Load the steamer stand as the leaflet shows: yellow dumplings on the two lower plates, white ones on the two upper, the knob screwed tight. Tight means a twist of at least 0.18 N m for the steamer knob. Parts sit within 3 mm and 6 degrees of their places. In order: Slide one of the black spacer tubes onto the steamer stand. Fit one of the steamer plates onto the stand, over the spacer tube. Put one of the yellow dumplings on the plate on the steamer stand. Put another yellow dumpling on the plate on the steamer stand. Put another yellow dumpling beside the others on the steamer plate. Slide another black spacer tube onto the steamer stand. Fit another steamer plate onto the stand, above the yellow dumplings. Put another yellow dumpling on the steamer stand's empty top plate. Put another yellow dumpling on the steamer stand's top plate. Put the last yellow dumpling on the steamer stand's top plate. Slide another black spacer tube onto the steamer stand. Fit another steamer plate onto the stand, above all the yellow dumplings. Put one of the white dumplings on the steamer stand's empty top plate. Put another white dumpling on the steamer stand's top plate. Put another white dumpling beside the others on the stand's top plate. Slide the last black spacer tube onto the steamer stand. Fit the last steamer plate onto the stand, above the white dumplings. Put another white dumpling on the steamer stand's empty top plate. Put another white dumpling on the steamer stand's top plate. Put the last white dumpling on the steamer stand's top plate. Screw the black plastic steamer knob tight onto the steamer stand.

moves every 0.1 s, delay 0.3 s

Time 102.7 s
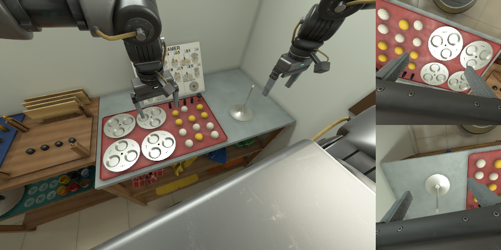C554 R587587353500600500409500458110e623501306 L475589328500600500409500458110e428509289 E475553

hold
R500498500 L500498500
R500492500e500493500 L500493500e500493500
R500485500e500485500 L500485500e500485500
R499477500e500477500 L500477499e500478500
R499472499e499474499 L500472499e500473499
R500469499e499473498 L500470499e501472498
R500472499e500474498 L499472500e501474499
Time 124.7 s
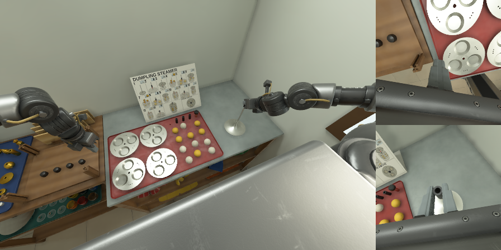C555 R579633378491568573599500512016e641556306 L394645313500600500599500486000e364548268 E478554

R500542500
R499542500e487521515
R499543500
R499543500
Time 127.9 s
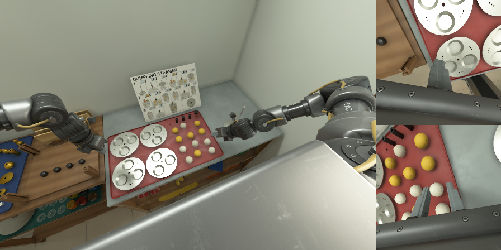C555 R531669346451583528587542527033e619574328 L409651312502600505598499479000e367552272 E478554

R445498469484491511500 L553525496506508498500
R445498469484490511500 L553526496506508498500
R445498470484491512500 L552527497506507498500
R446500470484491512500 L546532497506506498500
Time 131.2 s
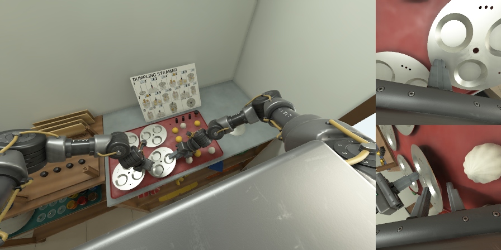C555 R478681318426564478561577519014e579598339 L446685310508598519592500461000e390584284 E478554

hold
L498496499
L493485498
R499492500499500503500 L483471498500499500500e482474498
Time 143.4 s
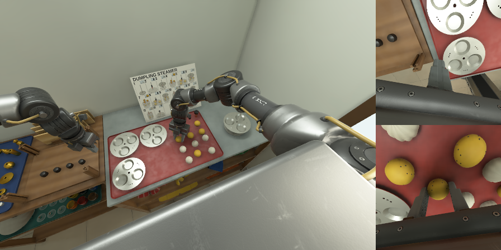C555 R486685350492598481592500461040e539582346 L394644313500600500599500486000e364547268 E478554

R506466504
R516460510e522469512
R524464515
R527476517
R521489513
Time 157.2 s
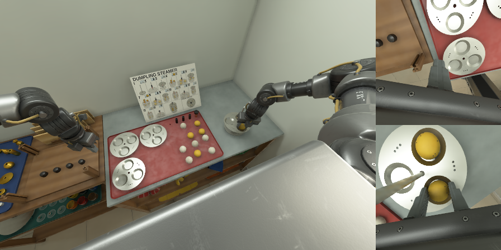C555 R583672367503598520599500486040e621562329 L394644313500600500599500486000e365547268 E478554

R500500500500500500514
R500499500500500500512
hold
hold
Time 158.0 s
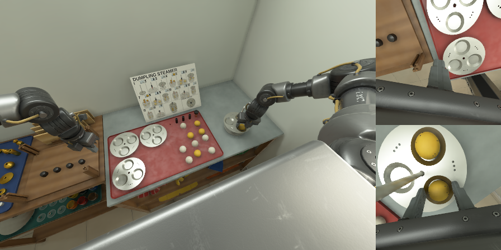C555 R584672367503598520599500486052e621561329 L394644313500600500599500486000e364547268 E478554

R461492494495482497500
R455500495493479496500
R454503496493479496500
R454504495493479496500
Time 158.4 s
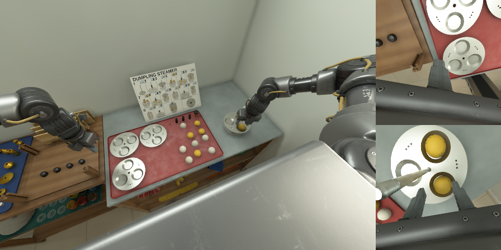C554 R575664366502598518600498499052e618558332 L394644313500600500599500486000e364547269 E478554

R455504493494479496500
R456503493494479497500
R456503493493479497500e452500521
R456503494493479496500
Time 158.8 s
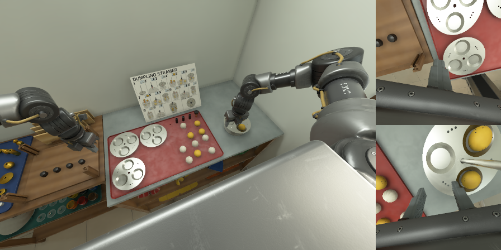C555 R558665364504599510596494527052e602559342 L394644313500600500599500486000e364547268 E478554

R455503495494479496500
R455503495494479497500
R456503494494479497500
R456503494494479496500
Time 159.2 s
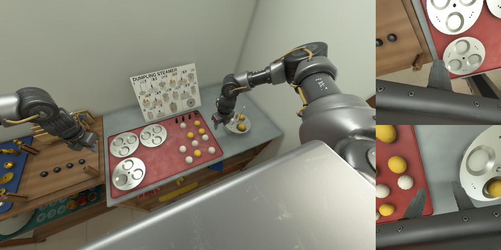C555 R544666362506600503586493550052e584560349 L394644313500600500599500486000e364547268 E478554

R456503494494480496500
R456503495493479496500
R456504495493479497500
R457507495494479497500
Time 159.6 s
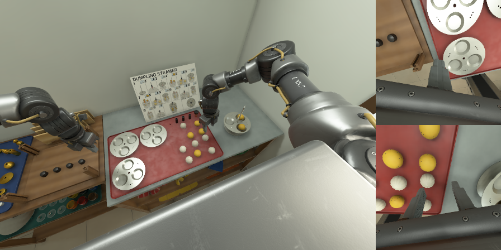C555 R525668359512599497567494574052e563562352 L394644313500600500599500486000e364547268 E478554

R463512496495483497500
R474519497497488498500
R486519498498493499500
R495512499
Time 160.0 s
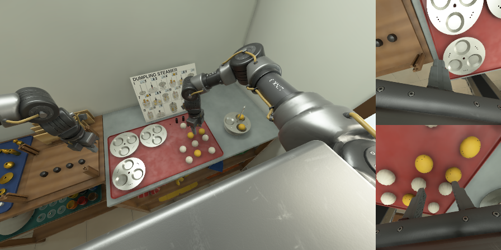C555 R509670357518598493545499589052e543564351 L394644313500600500599500486000e365547268 E478554

hold
hold
hold
R500509501
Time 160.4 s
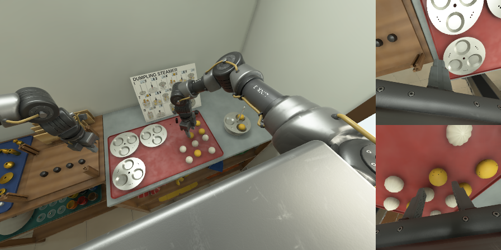C555 R505675357519598492539500592052e537568349 L394644313500600500599500486000e364547268 E478554

R500518502
R500524502
R500521502
R500514500
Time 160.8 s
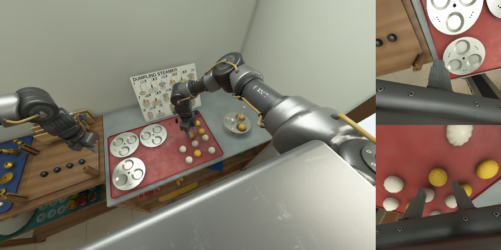C555 R505677357519598492539500592052e536571348 L394644313500600500599500486000e364547268 E478554

hold
R500500500
hold
hold
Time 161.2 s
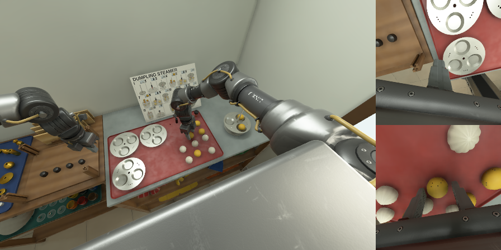C555 R505684358519598492539500592052e534575346 L394644313500600500599500486000e364547268 E478554

R500500500
R500500500500500500484
hold
hold
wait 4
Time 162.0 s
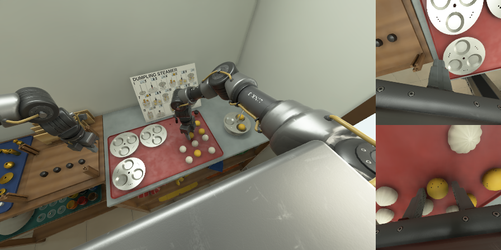C555 R505684358519598492539500592052e534575347 L394644313500600500599500486000e364547268 E478554

hold
R500498500
R500487500500500500494
R502473500e508476507
R512463504
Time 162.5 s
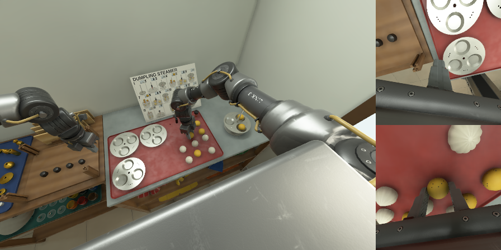C555 R505684358519598492539500592040e534575346 L394644313500600500599500486000e364547268 E478554

R523461507
R530472509
R529485508
R519496505
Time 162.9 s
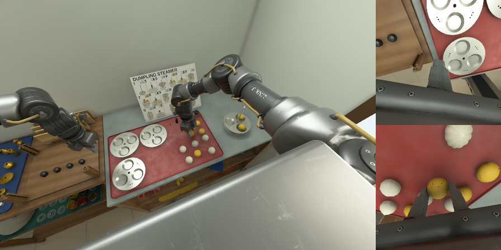C555 R508674359519598492539499592040e541565350 L394644313500600500599500486000e365547268 E478554

hold
hold
R499499500
hold
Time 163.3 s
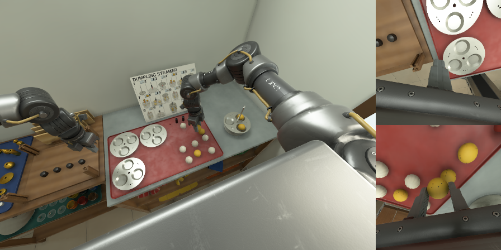C555 R516669361519598492539500592040e547562352 L394644313500600500599500486000e364547268 E478554

R507499502
R517497505
R531495510
R544492514
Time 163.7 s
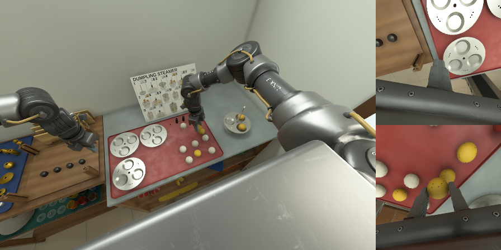C555 R517669361519598492539500592040e548561352 L394644313500600500599500486000e365547268 E478554

R554491517e547494501
R557490518e550494498
R557490517
R557489518
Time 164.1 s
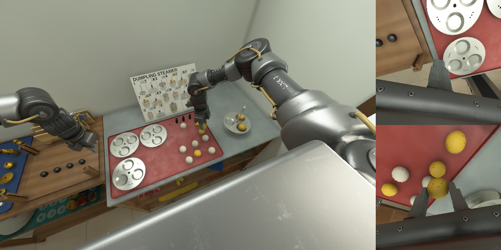C555 R532666366519598492539500592040e561559353 L394644313500600500599500486000e365547268 E478554

R557490518e542495493
R557492518e541498490
R549504515e530507492
R535521511e513516496
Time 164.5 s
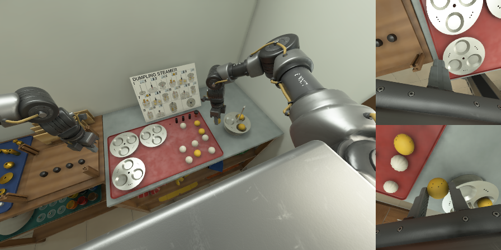C555 R551662372519598492539500592040e578556351 L394644313500600500599500486000e364547268 E478554

R518532506e498520499
R506527502e495518500
R500516501e496512500
Re498505500
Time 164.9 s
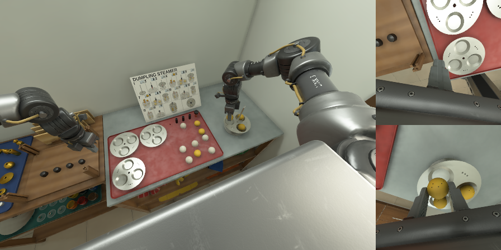C555 R567668378519598491539501592040e585560349 L394644313500600500599500486000e364547268 E478554

hold
R501500499
hold
hold
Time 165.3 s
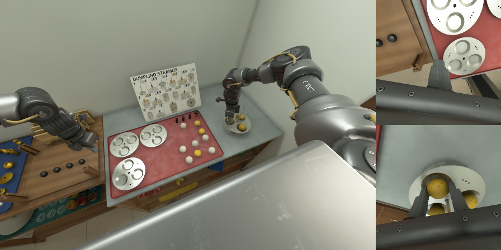C555 R568672378519598492539500592040e584563349 L394644313500600500599500486000e364547268 E478554

R499499499
R498499499
hold
hold
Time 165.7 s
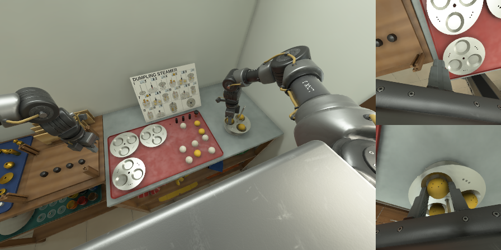C555 R568672378519598492539500592040e584563348 L394644313500600500599500486000e364547268 E478554

hold
R500500500500500500514
R500500500500500500512
hold
hold
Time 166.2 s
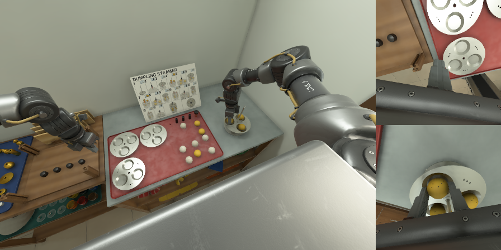C555 R568672378519598492539500592040e584563349 L394644313500600500599500486000e364547268 E478554

R500497499
R499486499
R496474500501501501500
R482475501505506504500
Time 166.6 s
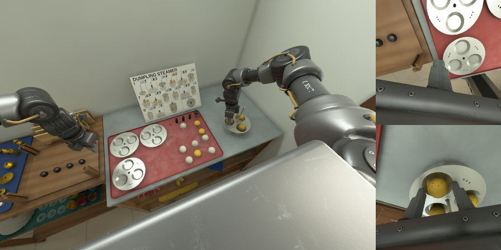C555 R568672378519598492539500592052e584563349 L394644313500600500599500486000e364547268 E478554

R468484502510511506500
R457495502512514508500
R454500503513515509500
R454503503513515509500
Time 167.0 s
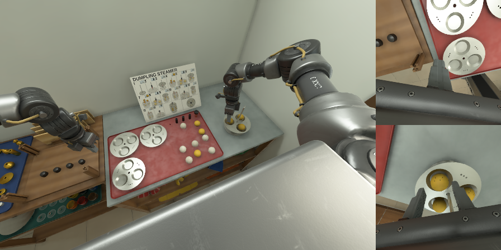C555 R562664378515599497545496589052e587558348 L394644313500600500599500486000e364547268 E478554

R454502503513516509500
R455502503513515509500
R454501503513515510500
R455502503513515509500
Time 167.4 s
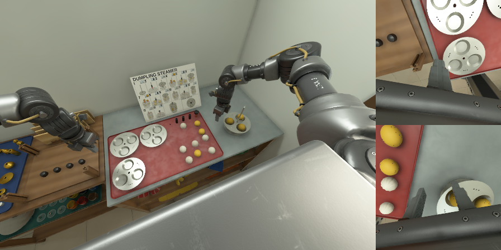C555 R545664379504599512563488577052e586561348 L394644313500600500599500486000e364547268 E478554

R454502503514515509500e479511504
R455501503514515509500e475511504
R455501503514515509500e473512504
R456500503513515510500
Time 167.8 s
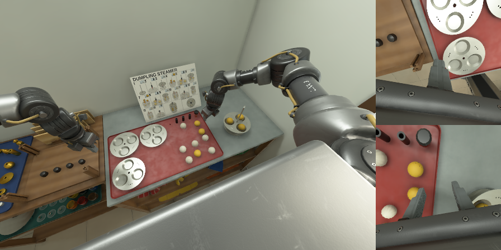C555 R525665381496595531580484558052e580565349 L394644313500600500599500486000e364547268 E478554

R456501503513515509500
R456500504513515509500
R457501503513515509500
R457500503514515509500
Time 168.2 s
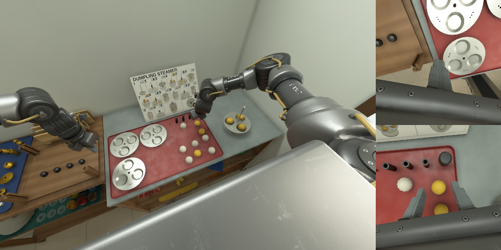C555 R510665382493588546590486541052e569570350 L394644313500600500599500486000e364547268 E478554

R457501502514515509500
R457502502514515509500
R460506502513514508500
R469513502510511506500
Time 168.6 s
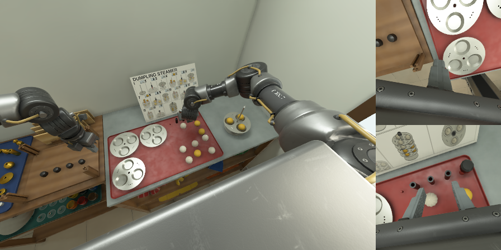C555 R492666383494577564598494517052e553578349 L394644313500600500599500486000e364547268 E478554

R481518501506507504500
R492515501503503502500
hold
hold
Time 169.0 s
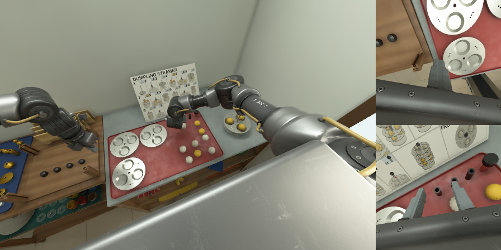C555 R481671384498569573600500503052e539587344 L394644313500600500599500486000e365547268 E478554

hold
hold
R500500500500500500481
hold
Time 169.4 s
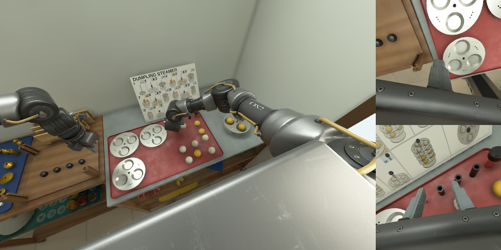C555 R481672384497568573600500503052e537588343 L394644313500600500599500486000e364547268 E478554

hold
hold
hold
hold
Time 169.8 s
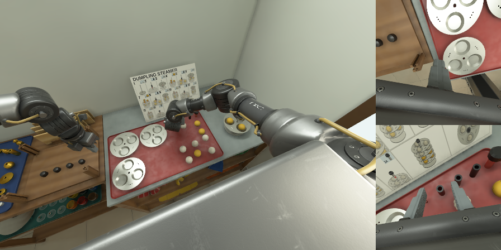C555 R481672384497568573600500503035e538588343 L394644313500600500599500486000e364547268 E478554

R500505502
R501514505
R501522508
R501523509
R500518508
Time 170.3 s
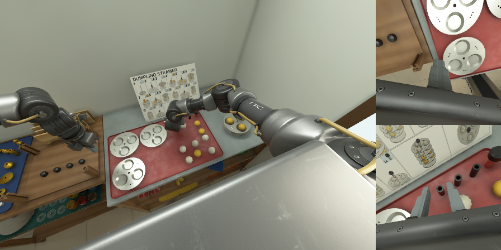C555 R481673384498568573600500503033e537589343 L394644313500600500599500486000e364547268 E478554

hold
hold
hold
hold
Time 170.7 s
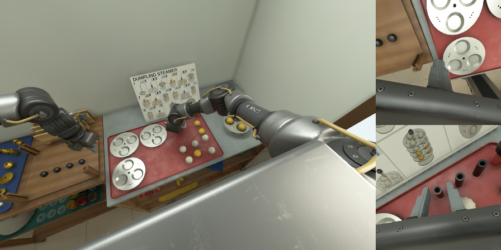C555 R481680387498568573600500503033e535591341 L394644313500600500599500486000e364547268 E478554

R500500500500500500476
hold
R500500500
hold
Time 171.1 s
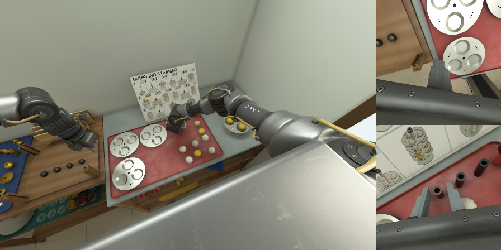C555 R481681387498568573600500503033e535591341 L394644313500600500599500486000e364547268 E478554

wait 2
R500498500
R500491500
R500481500e504489506
R502468500e508482510
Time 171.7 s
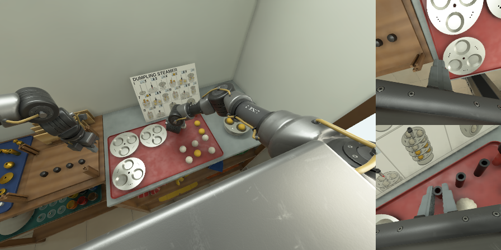C555 R481681387498568573600500503016e535591341 L394644313500600500599500486000e364547268 E478554

R505458499
R518455498
R531459497500499500500
R537470498
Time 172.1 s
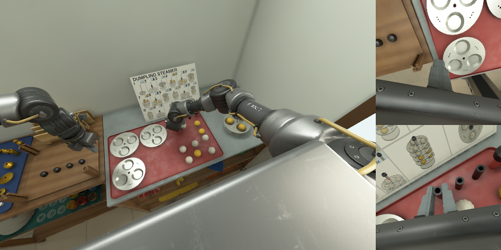C555 R482670387497568573600500504016e538586344 L394644313500600500599500486000e365547268 E478554

R532481498
R519491499500500499500
hold
hold
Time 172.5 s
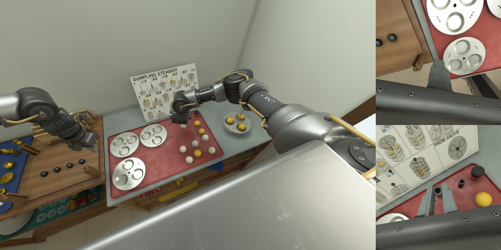C555 R492658386496568573600501505016e552580348 L394644313500600500599500486000e364547268 E478554

hold
hold
R511496499
R523490497500499500500
